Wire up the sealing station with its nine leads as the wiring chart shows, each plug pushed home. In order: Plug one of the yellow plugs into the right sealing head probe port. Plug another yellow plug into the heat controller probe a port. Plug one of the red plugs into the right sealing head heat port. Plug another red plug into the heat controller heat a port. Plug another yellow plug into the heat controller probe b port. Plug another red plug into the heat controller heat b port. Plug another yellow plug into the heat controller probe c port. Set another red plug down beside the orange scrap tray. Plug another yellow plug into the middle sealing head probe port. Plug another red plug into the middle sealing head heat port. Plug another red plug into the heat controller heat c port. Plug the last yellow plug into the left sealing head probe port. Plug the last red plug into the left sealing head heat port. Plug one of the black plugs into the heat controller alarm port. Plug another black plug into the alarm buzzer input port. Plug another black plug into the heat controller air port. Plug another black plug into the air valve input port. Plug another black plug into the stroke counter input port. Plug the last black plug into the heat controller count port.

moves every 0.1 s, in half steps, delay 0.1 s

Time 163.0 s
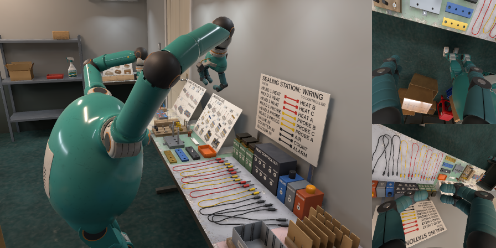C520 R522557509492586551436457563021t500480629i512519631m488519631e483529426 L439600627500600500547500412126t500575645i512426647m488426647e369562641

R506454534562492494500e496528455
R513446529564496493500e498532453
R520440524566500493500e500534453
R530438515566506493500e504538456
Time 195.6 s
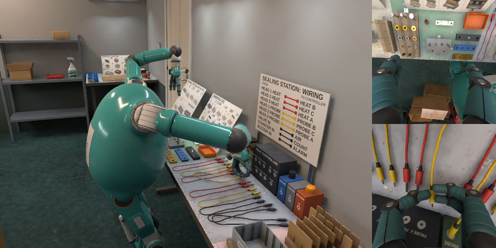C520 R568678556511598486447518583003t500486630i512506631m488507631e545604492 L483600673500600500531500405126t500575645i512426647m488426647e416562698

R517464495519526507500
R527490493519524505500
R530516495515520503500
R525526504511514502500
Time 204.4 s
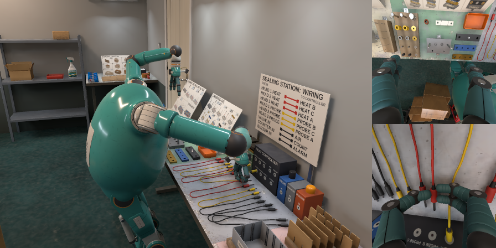C520 R566679546507598480473521594008t500487629i512512631m488512630e543605486 L483600673500600500531500405126t500575645i512426647m488426647e416562698

R493448542502496498500t500507496i500494497m500494497
R489472565
R488492581500496500500t500508495i500493496m500493496
R488498590
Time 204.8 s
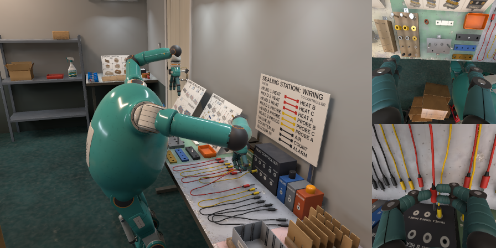C520 R565669554508598481472521594008t500487629i512511631m488512630e545601491 L483600673500600500531500405126t500575645i512426647m488426647e416562698

R487502586500496498500t500509494i500492495m500492496
R488510581502496498500
R495520564t500510494i500491495m500491496
R507530537502498498500
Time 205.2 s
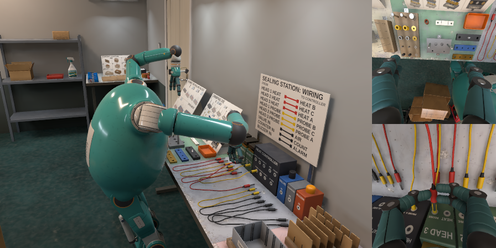C520 R562669573510598481469521593008t500487629i512511631m488512630e547604508 L483600673500600500531500405126t500575645i512426647m488426647e416562698

R515530516t500511493m500490495
R518518507
R515506503t500512492i500490494
R507500503
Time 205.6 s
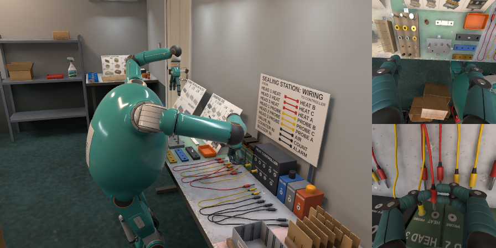C520 R565674578511598481469521593007t500487630i512511631m488511631e546607514 L483601673500600500531500405126t500575645i512426647m488426647e416562698

Rt500513491i500489493m500489494e502492502
L500500500
hold
Rt500515490i500488493m500488493
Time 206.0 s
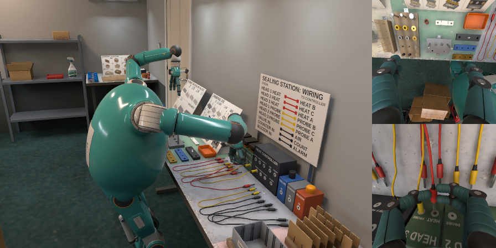C520 R565674578511598482468521593007t500487630i512511631m488511631e546606515 L483601673500600500531500405126t500575645i512426647m488426647e416562698

hold
R500500500500498498500
R502498502503496493500t500516489i500487492m500486492
R504498501505496493500
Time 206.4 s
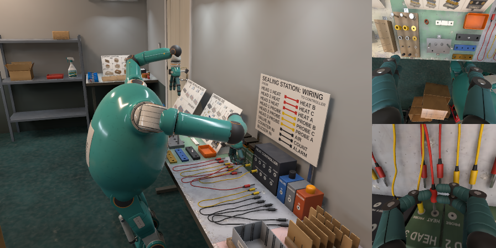C520 R565674578511598482468521592007t500487630i512511631m488512631e546606515 L483600673500600500531500405126t500575645i512426647m488426647e416562698

R506500501501498496500
R511500502500500498500t500517487i500486491
R511498504
R511498504t500518487i500485491m500485491
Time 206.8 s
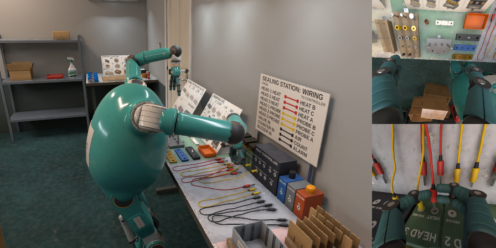C520 R567674579515597483467521592007t500487630i512511631m488512631e547606514 L483600673500600500531500405126t500575645i512426647m488426647e416562698

R511500504
R511500504
R511500504
R511500504
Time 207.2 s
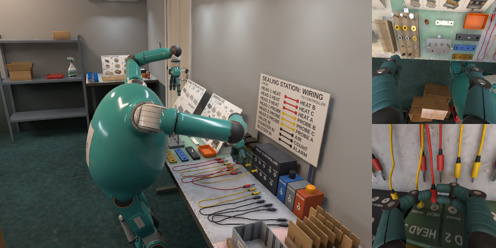C520 R569674580515597483467521592007t500487630i512511631m488512631e547605515 L483600673500600500531500405126t500575645i512426647m488426647e416562698

R513500504
R515500503
R515498503
R515498505
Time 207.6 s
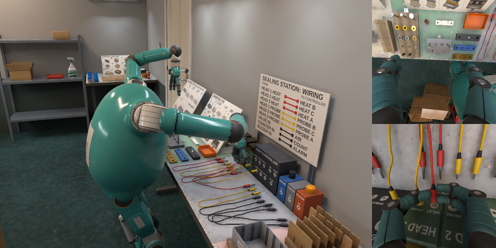C520 R571674580515597483467521592007t500487630i512511631m488512631e546605516 L483600673500600500531500405126t500575645i512426647m488426647e416562698

R517498505
R519496507
R521496506
R521496506
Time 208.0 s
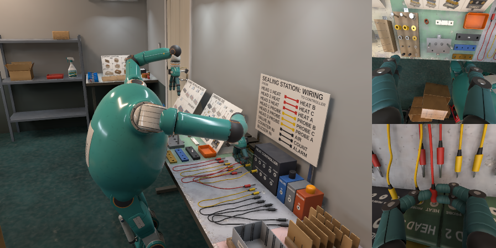C520 R572674581515597483467521592007t500487630i512511631m488512631e546605517 L483600672500600500531500405126t500575645i512426647m488426647e416562698

R521494506
R517494505
hold
hold
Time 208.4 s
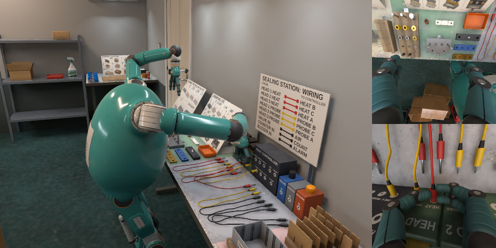C520 R574674581514598483467521592007t500487630i512511631m488512631e546605519 L483600672500600500531500405126t500575645i512426647m488426647e416562698

R507498503
R500500500500500500500t500514490i500489493m500488494
Rt500505497i500496498m500496498
R500502500t500499500i500501500m500501500
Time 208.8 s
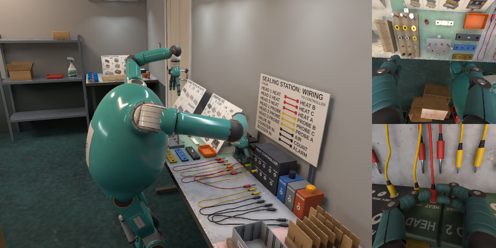C520 R574674581515597483467521592007t500487630i512511631m488512631e546605518 L483600673500600500531500405126t500575645i512426647m488426647e416562698

Rt500498500i500502500m500502500
Rt500496500i500504500m500504500
Rt500495500i500505500m500505500
R500500500t500494500i500506500m500505500
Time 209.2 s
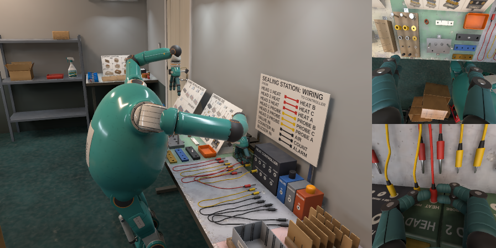C520 R574674581514598483467521592011t500485630i512513631m488513631e546605518 L483601673500600500531500405126t500575645i512426647m488426647e416562698

Rt500497500
hold
Ri500501499
R500498500
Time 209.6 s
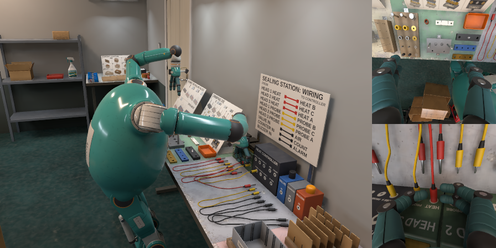C520 R574674581514598483467521592021t500480630i512518631m488518631e546605518 L483601673500600500531500405126t500575645i512426647m488426647e416562698

R498492498
R495484497
R491474485
R488472468500502502500
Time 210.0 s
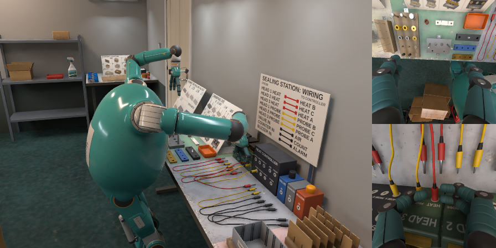C520 R573671581514597483467521592021t500480630i512519630m488518631e547605518 L483601673500600500531500405126t500575645i512426647m488426647e416562698

R485480442501504504500
R486494421503506506500
R492500410503506508500
R497502407503506508500e490488410
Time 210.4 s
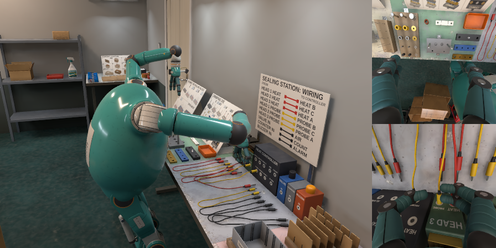C520 R571668567511598484469519593021t500480630i512519630m488518631e547603505 L483601673500600500531500405126t500575645i512426647m488426647e416562698

R498500409503506506500
R498500411503506506500
R500500423503506506500
R499502439501504506500
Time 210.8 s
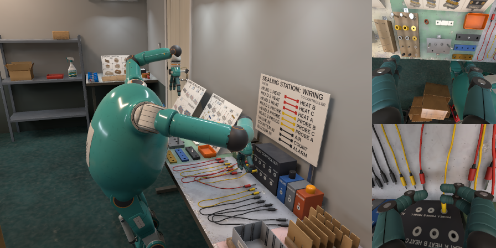C520 R571668548507599486473515595021t500480630i512519630m488518631e544600486 L483600673500600500531500405126t500575645i512426647m488426647e416562698

R499500460501502504500
R502500475500502502500
R500500488
hold
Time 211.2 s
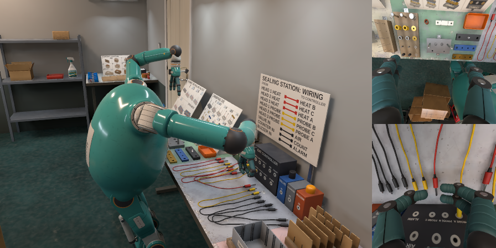C520 R571668540504599487474513596021t500480630i512519630m488518631e541599478 L483600673500600500531500405126t500575645i512426647m488426647e416562698

R500500500
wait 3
R500508498
R502518498500498500500
R502536498500496500500
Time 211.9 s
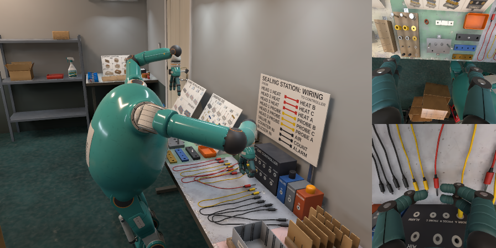C520 R571669540504599487474514596021t500480630i512519630m488518631e541599477 L483600673500600500531500405126t500575645i512426647m488426647e416562698

R502548500500494498500
R502554498500494498500
R502552498
R500540500500498500500
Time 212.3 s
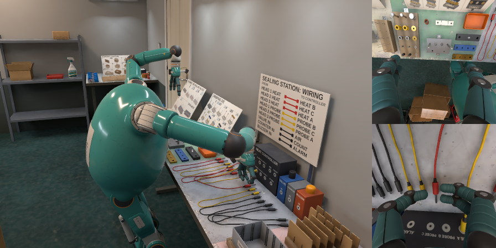C520 R571678539505599487471514595021t500480630i512519630m488518631e540604478 L483601673500600500531500405126t500575645i512426647m488426647e416562698

R500526500
R500512500
hold
hold
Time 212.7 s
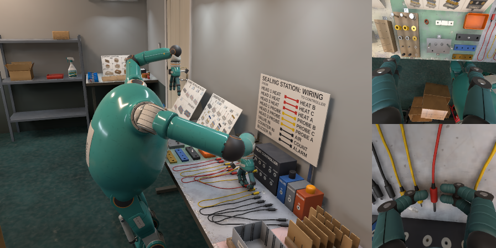C520 R571684539505599487470514594020t500481629i512519630m488518631e540607479 L483600673500600500531500405126t500575645i512426647m488426647e416562698

hold
R498506498
Rt500504501i500496500m500496500
Ri500495500m500495500
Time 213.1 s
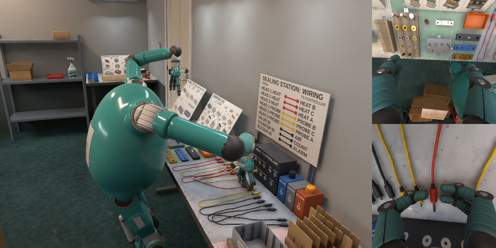C520 R571684540506599487470514594020t500481629i512519630m488518631e540607479 L483601673500600500531500405126t500575645i512426647m488426647e416562698

Rt500504501m500495500
Rt500503501i500495500m500495500
Rt500500501i500495500m500495500
Rt500497501i500495500m500500499
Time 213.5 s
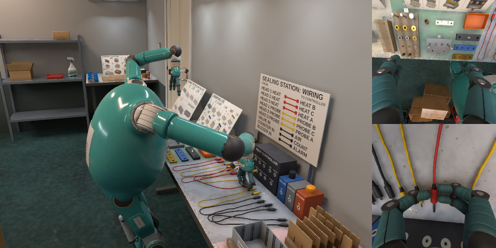C520 R571684540506599487470514594010t500486629i512514630m488513631e540607479 L483601673500600500531500405126t500575645i512426647m488426647e416562698

Rt500505497i500495497m500495497
Rt500513492i500491494m500490494
R499502496t500518489i500487492m500486492
R500494498
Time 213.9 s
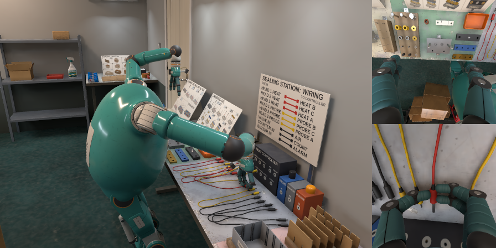C520 R571684540505599487470514594007t500487628i512511630m488511629e540607479 L483601673500600500531500405126t500575645i512426647m488426647e416562698

R498484502m500486493
R500468502502500498500t500516489m500485492
R500456502i500486491
R499444504506500501500
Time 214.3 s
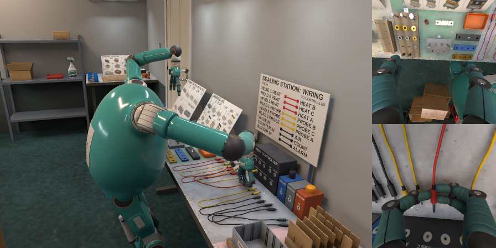C520 R571681540506599487470514594006t500488629i512511630m488511630e540605478 L483600673500600500531500405126t500575645i512426647m488426647e416562698

R498436513509498503500e500464490
R496440533511498502500e505470505
R494450556513498502500e512484520
R494464566513498502500e514494532
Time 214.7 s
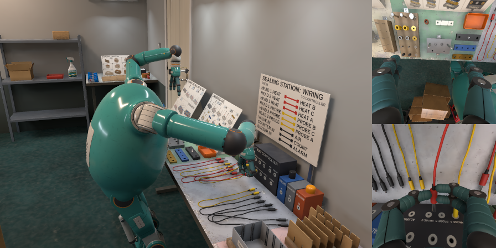C520 R570668543506600493469508595006t500488629i512511630m488511630e540599476 L483600672500600500531500405126t500575645i512426647m488426647e416562698

R496472566511498502500
R502476557508498501500
R507486541
R514492524502500500500
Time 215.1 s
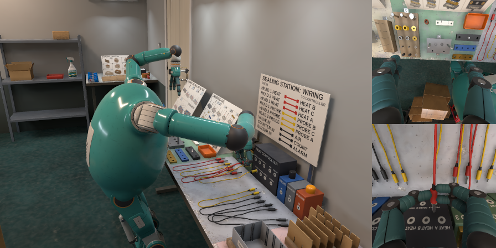C520 R569661556504600501467501595006t500488629i512511630m488511630e543598484 L483600673500600500531500405126t500575645i512426647m488426647e416562698

R514498510
R509500503502500500500
hold
hold
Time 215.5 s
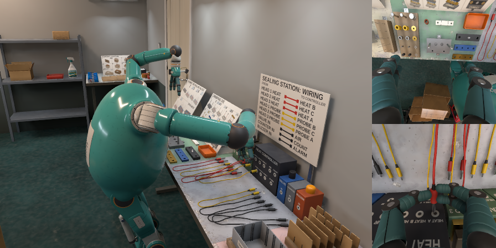C520 R572660560504600502467500595006t500488629i512511630m488511630e544598487 L483600673500600500531500405126t500575645i512426647m488426647e416562698

hold
R502502500500498500500
R504502501498496500500
R506502501498494502500
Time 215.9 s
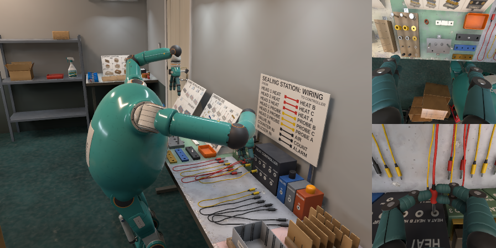C520 R572660560504600502466500594006t500488629i512511630m488511630e544598487 L483600673500600500531500405126t500575645i512426647m488426647e416562698

R507500503500494502500
R509500503500496500500
R509500504
R511500504
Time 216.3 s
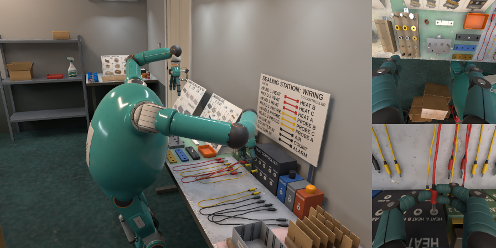C520 R573661560504600501463500593006t500488629i512511630m488511630e544598488 L483600673500600500531500405126t500575645i512426647m488426647e416562698

R511500502
R513498502
R513498504
R511500504
